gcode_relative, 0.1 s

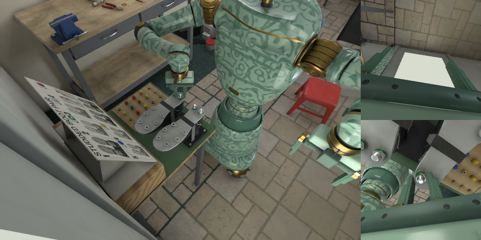R 396 -121 155, 0 0 -100, 72 -70 0, 26. L 407 412 307, 0 0 -100, 0 100 0, 110. Base. Camera 804 332 830, -38 -43 -82, -73 69 -2

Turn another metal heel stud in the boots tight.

T1 G91 G1 X0.3 Y0.1 Z-0.6 A0.0 B0.1 C11.4 S25.5
